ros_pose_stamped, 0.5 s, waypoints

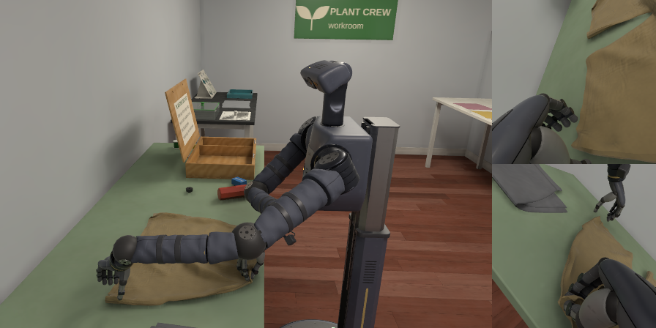R 312 217 832, 6 2 -100, 95 30 7, 0, tips 17 42 122, 21 56 126, 5 52 125, -13 48 122, -28 49 109. L 703 325 852, 17 3 -99, -53 85 -7, 57, tips 15 -11 125, 21 -82 125, 4 -83 125, -13 -83 121, -28 -85 109. Base. Camera 308 1288 1588, 2 -94 -33, -100 -3 2
right_pose: {position: {x: 0.3125, y: 0.2168, z: 0.8320}, orientation: {x: 0.589, y: 0.808, z: 0.028, w: 0.017}}
right_gripper: {position: 0.0000}
right_thumb: {thumb_x: 0.0169, thumb_y: 0.0415, thumb_z: 0.1225}
right_index: {index_x: 0.0207, index_y: 0.0558, index_z: 0.1262}
right_middle: {middle_x: 0.0045, middle_y: 0.0519, middle_z: 0.1248}
right_ring: {ring_x: -0.0128, ring_y: 0.0476, ring_z: 0.1221}
right_little: {little_x: -0.0279, little_y: 0.0491, little_z: 0.1095}
left_pose: {position: {x: 0.7025, y: 0.3252, z: 0.8525}, orientation: {x: -0.277, y: 0.957, z: -0.011, w: 0.084}}
left_gripper: {position: 0.0568}
left_thumb: {thumb_x: 0.0148, thumb_y: -0.0108, thumb_z: 0.1247}
left_index: {index_x: 0.0206, index_y: -0.0824, index_z: 0.1253}
left_middle: {middle_x: 0.0039, middle_y: -0.0828, middle_z: 0.1250}
left_ring: {ring_x: -0.0130, ring_y: -0.0829, ring_z: 0.1213}
left_little: {little_x: -0.0278, little_y: -0.0851, little_z: 0.1094}
base: {forward: 0.0000, left: 0.0000, turn_left: 0.000}

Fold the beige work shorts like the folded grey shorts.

right_pose: {position: {x: 0.3125, y: 0.2167, z: 0.8320}, orientation: {x: 0.589, y: 0.807, z: 0.028, w: 0.017}}
right_thumb: {thumb_x: 0.0184, thumb_y: 0.0606, thumb_z: 0.1141}
right_index: {index_x: 0.0201, index_y: 0.0403, index_z: 0.1196}
right_middle: {middle_x: 0.0043, middle_y: 0.0462, middle_z: 0.1218}
right_ring: {ring_x: -0.0127, ring_y: 0.0485, ring_z: 0.1217}
right_little: {little_x: -0.0271, little_y: 0.0494, little_z: 0.1094}
left_pose: {position: {x: 0.7023, y: 0.3242, z: 0.8405}, orientation: {x: -0.277, y: 0.957, z: -0.011, w: 0.083}}
left_gripper: {position: 0.0572}
left_thumb: {thumb_x: 0.0149, thumb_y: -0.0112, thumb_z: 0.1247}
left_index: {index_x: 0.0205, index_y: -0.0826, index_z: 0.1253}
left_middle: {middle_x: 0.0040, middle_y: -0.0830, middle_z: 0.1250}
left_ring: {ring_x: -0.0129, ring_y: -0.0823, ring_z: 0.1213}
left_little: {little_x: -0.0277, little_y: -0.0851, little_z: 0.1094}
base: {forward: 0.0003, left: 0.0000, turn_left: 0.000}
